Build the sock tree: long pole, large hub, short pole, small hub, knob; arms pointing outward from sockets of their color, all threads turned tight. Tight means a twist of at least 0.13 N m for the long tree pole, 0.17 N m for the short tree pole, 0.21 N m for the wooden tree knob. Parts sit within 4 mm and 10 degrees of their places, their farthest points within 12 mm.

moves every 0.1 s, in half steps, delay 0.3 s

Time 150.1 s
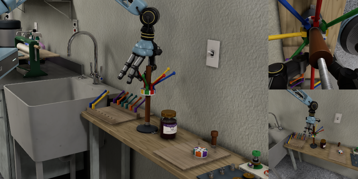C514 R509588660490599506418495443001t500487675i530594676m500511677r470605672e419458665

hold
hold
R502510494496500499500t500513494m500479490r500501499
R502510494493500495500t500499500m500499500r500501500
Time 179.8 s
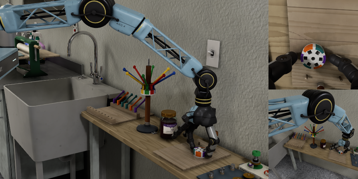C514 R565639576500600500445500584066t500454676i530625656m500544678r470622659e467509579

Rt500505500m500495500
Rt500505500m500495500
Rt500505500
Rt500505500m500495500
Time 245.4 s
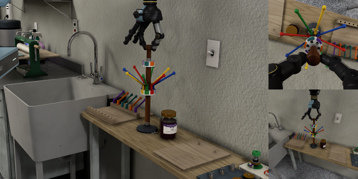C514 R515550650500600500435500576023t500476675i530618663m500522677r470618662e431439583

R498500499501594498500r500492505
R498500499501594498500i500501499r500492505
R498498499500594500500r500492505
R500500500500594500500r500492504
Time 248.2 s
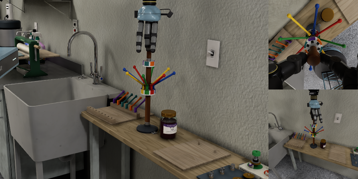C514 R515550650500600500477500403023t500476675i530603673m500522678r470594676e415429623

R500500500500492500500
R500500500
hold
hold
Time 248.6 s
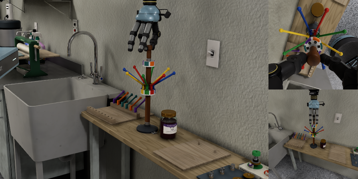C514 R515550650500600500439500421023t500476675i530603673m500522678r470594676e414430627

hold
hold
hold
R500500500500516500500
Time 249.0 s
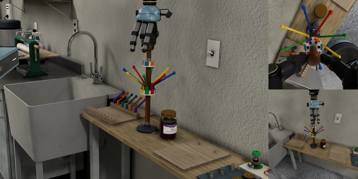C514 R515550650500600500451500413023t500476675i530603673m500522678r470594676e415430625

R501500498500532500500t500517493m500474489r500502500
R500500500500524500500t500521491m500468485
Rt500519492m500471487r500501500
Rt500521491m500468485r500499500
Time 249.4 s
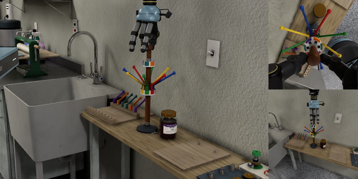C514 R515550650500600500444500417023t500476675i530603673m500522678r470594676e415430626

hold
R501500498500504500500r500499500
R501500498501516498500
R500500500501524498500
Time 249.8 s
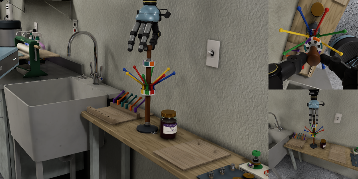C514 R515550650500600500439500421022t500477675i530603673m500522678r470595676e414430627

R501498498500518500500
hold
R501500498500504500500
hold
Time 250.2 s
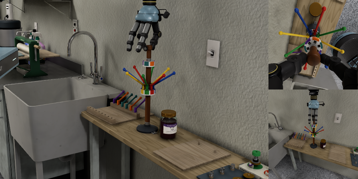C514 R515550650500600500431500428022t500477675i530603673m500522677r470594676e414430628

hold
R501498498500500500500t500516494i500504498m500475490
R501496498500498500500t500505498i500501499m500491497
Rt500499500i500499500m500500501
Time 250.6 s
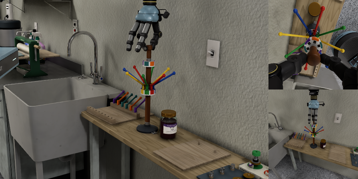C514 R515550650500600500430500429022t500477675i530603673m500522677r470594676e414430628

Ri500499501m500501500
hold
R500496500t500500499m500500499
R500488500t500497500i500502499m500503499r500504498
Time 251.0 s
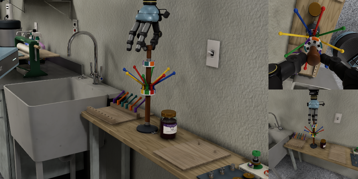C514 R515550650500600500431500428025t500475675i530603673m500523678r470594676e414430628

R500478500t500493500i500508495m500506499r500513494
R500470500t500493501i500514490m500506500r500520489
R500470500t500495501i500511492r500517490
R500482500i500506495r500516489
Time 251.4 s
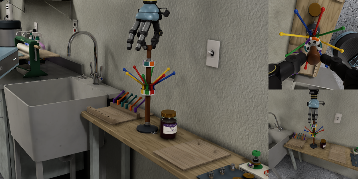C514 R515548650500600500431500428029t500473675i530605672m500525678r470596675e414430628

R498494499i500510492r500512491
Rr500509493
Ri500511491r500505496
R497500503500498500500t500502500m500499500
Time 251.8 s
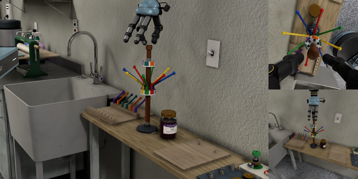C514 R515543650500600500431500428039t500468676i530614666m500530678r470617663e412429627

R485502511500488500500t500505500m500496500r500501499
R467506524500472500500t500509500m500492500
R444512537500452500500t500511500m500490500
R427518547498434499500t500501500m500499500
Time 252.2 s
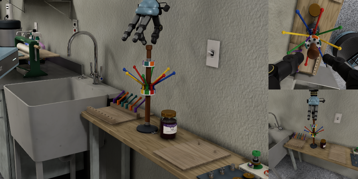C514 R515543650500600500432500427038t500468676i530624658m500530678r470624657e412428627

R420524555498418499500t500507498i500499501m500491497r500500499
R419530557497410501500t500502500i500500499m500499500r500502498
R426538556497406501500t500505500m500497501
R435544555500404500500i500501499m500499502
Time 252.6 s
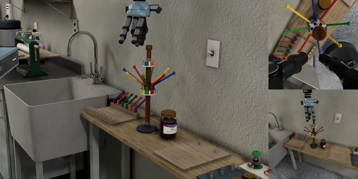C514 R502547659501600499466500406023t500476676i530625657m500523678r470623659e406425627

R444550554500402500500m500497501
R451554550500404500500t500508497i500502498m500487495r500502498e517508496
R460558551500404500500t500501500i500503497m500499500r500503497e527514495
R467558549500404500500t500499500i500504497m500501500r500504496
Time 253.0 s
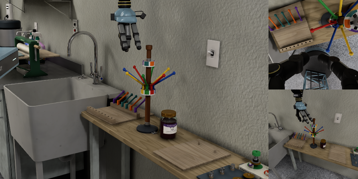C514 R487555671502600499536498407016t500480676i530621660m500519678r470621660e401422626

R471560549500404500500
R475562548500404500500t500498501i500504496m500502501
R480564548503402499500i500501499
R486564548503404499500
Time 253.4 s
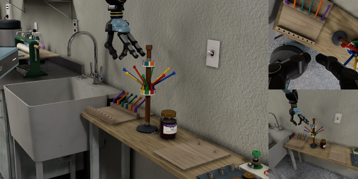C514 R478568682503600500589497454010t500482675i530623659m500516677r470621660e406425626

R489566547503404499500
R492566550502404501500
R494568549502404501500e572562497
R498568551503404499500e574570498
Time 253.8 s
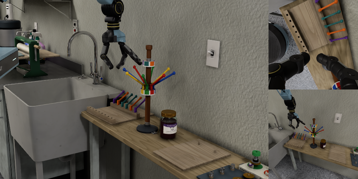C514 R474582692503600503597497526013t500481676i530625657m500517678r470621660e416432627

R501570554504404500500
R502570556504404501500
R505574562502404501500
R506576564502404501500
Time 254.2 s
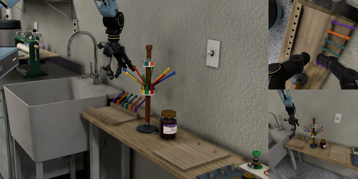C514 R473596703500600505555496583013t500481676i530624657m500517678r470621660e431445628

R508574571502408501500
R509570574502414501500
R507558567503430499500
R504544557501448498500
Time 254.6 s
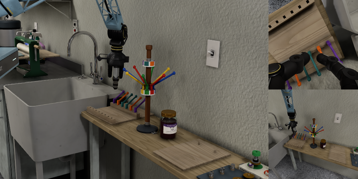C514 R474612717494600504486495599013t500481676i530624657m500517678r470621660e446466631

R502526539501468498500
R500514523501482498500
R501504509
R501500503502498501500
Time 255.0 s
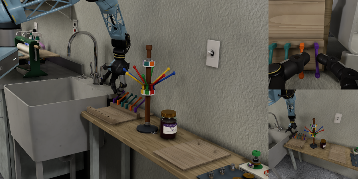C514 R476624731492600501442494581013t500481676i530624657m500517678r470621660e453486639

R500500500
Re504504495
hold
hold
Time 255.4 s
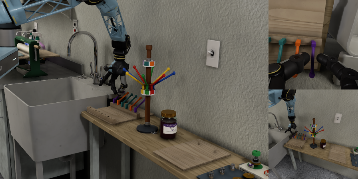C514 R476625733492600501437494578013t500481676i530624657m500517678r470621660e453489642

R501512498
R499524497501502498500
R498530499
R499526502
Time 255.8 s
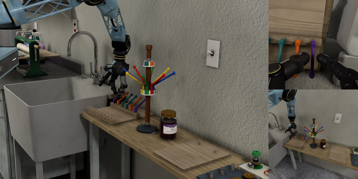C514 R476625733492600502438494578013t500481676i530624657m500517678r470621660e454490641

R500518500
hold
hold
hold
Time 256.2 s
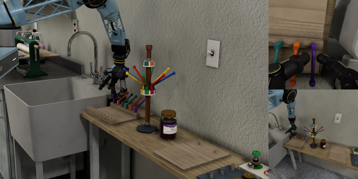C514 R476631733493600502438494578013t500481676i530624657m500517678r470621660e454492643

R498500499t500502500m500498500r500504496
R498500499499498502500t500505500m500495500
R498500499
Rt500505500m500495500r500504496
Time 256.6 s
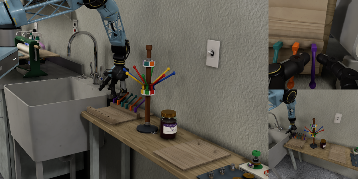C514 R476631733493600502438494578013t500481676i530624657m500517678r470621660e454493643

Rt500501500m500499500
R498498499t500507497i500497503m500488495r500502498
R500484500t500514493i500493506m500477488r500499501
R502468501t500520490i500493506m500469483r500495504
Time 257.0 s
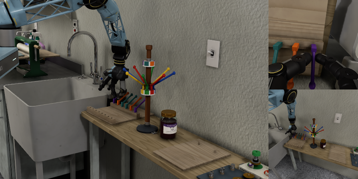C514 R476631732492600502438494578005t500485676i530624657m500514679r470620661e454493643

R506456496i500492506r500493505
R511450489i500492506r500493505
R522436476i500492506r500493505e501464464
R530426464i500492505r500492505e502458449
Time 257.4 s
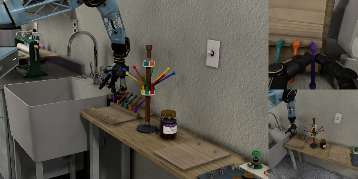C514 R476627733492600502438494578002t500487675i530618662m500512677r470617664e454491642

R537422452i500492505r500493505e501454445
R541422447i500492505e498454444
R543424441500504500500i500492505r500496502e496454441
R544424440500508500500r500502499
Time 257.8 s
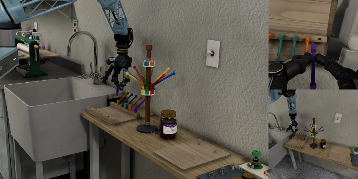C514 R481613727493600502437494578002t500487675i530609669m500512677r470607670e454483635

R543426437500510500500
R543430437501514498500r500500499
R543430435501518498500r500501499
R543430435501520498500
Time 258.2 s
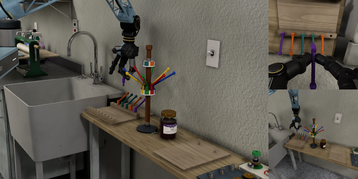C514 R490597714493600503440494580002t500487675i530601674m500512677r470606672e453473622

R544432433501520498500
R544434433501520498500e482464451
R546434434501522498500e481468452
R547434432499522497500e480468456
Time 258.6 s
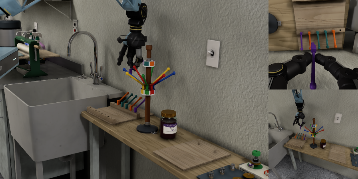C514 R499582700495600505451494587002t500487675i530600675m500512677r470603674e449462611

R546436430499522497500
R546438430500522496500
R547442426499520497500
R547442426501520498500
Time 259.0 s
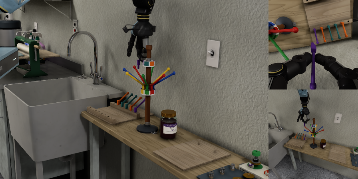C514 R509567686498600505466494594002t500487675i530600675m500512677r470603673e445454600

R548448424501518498500
R549456420499518497500
R547472419499514497500
R543488426499510497500
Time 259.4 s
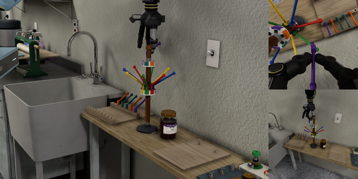C514 R519555670501600506481494598002t500487675i530600675m500512677r470603673e440448592

R533502442e504510472
R518510464500502500500
R508510484
R501502496
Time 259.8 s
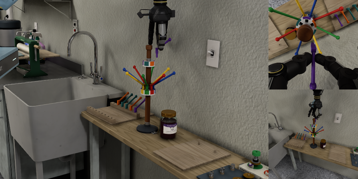C514 R529550654503600506490495599002t500487675i530600675m500512677r470603673e438446585

hold
hold
R487500500500502500500
R473500498501504498500
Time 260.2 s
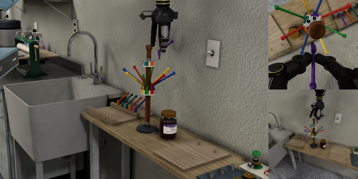C514 R530551651503600506490494599002t500487675i530600675m500512677r470603673e439448582

R467500496
R472500496503502499500
R482506497
R489506500
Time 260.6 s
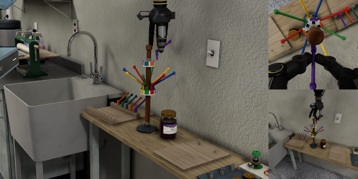C514 R527551650504600506492494599002t500487675i530600675m500512677r470603673e437446582

R495508502
R497510501
R498514499
R498512499
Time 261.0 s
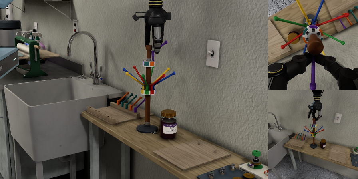C514 R523552650504600507492493599002t500487675i530600675m500512677r470603673e434443580

R498508499
hold
hold
R496512499500500496500t500522489m500466480
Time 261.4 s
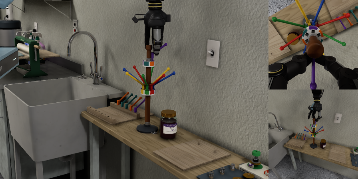C514 R523554650504600507492493599002t500487675i530600675m500512677r470603673e434443580

R494518498501500492500t500524487m500462477
R494516498501500492500t500525487m500461477
R496512499501500492500m500461476
hold
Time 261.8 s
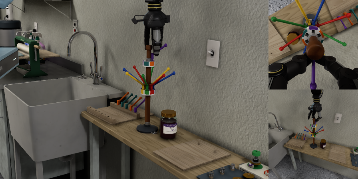C514 R523556650506600507492494599001t500487675i530600675m500512677r470603673e434443580

hold
R498506499
hold
hold
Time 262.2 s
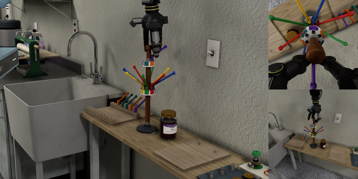C514 R522557650511599508492493599001t500487675i530600675m500512677r470603673e432441580

R496508499500500496500
R494512498501500492500
R494510500501500492500
R496512500501500492500
hold
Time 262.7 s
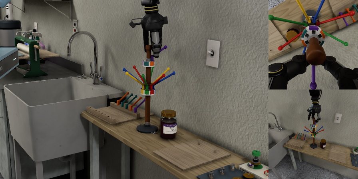C514 R522558650513599507492494599001t500487674i530600675m500512677r470603673e431441580

hold
hold
R498510499500500506500t500519491m500469484r500504498
R501510498498500512500t500506498m500489496r500501499
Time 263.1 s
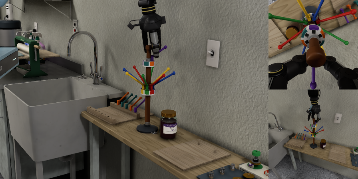C514 R522558650518598508492493599001t500487674i530600675m500512677r470603673e429438581

R501510498497500514500t500499500m500499500r500499500
R498508499499500515500m500501500r500499501
R497506501500500513500t500499500
R500502500498500510500t500499500
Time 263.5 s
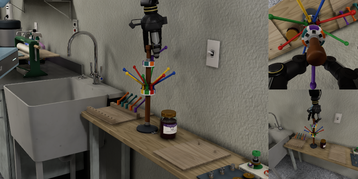C514 R523558650513599507492494599002t500487675i530600675m500512677r470604673e431440580

R503484499t500498500i500503498m500501500r500501499
R504466500499500502500r500502499
R511456506499496502500t500498499m500501499
R516456515501494503500t500499500i500508496m500501500r500507496
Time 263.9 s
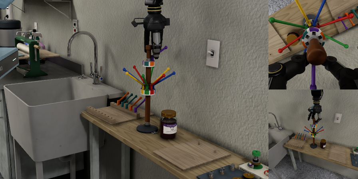C514 R522558650505600507492494599006t500485675i530600675m500514678r470604673e435444580

R511466532501492503500t500498500i500514491m500502500r500510493e512510509
R500480547500488500500t500498501i500514491m500502501r500507495
R480504565499484502500i500512491r500512491
R464526578501480503500i500510492r500510492
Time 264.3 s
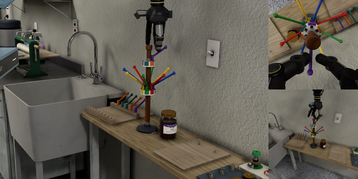C514 R525549652503600507489493599009t500483675i530607671m500515677r470608670e434443581

R457544580502476505500i500506495r500507494
R452554576502472505500i500505496r500506495
R452562572500472504500i500504497
R451568569500472504500r500503497e531536526
